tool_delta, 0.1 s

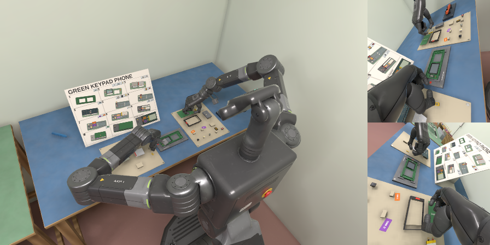R 128 969 945, 0 100 0, -98 0 -20, 13, tips 17 28 106, 18 67 108, 6 44 74, -10 40 66, -22 39 60. L -57 988 721, 6 100 -2, -29 0 -96, 5, tips 17 -32 106, 18 -61 108, 7 -43 74, -10 -41 66, -22 -39 60. Base. Camera 1015, 6 74 67, 100 -9 0

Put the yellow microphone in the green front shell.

R500500500500500500499t500500500i500500500m500500500r500500499l500500500 L490519502499497533499t501500499i500501499m499500500r500501500l500501500 B500500500
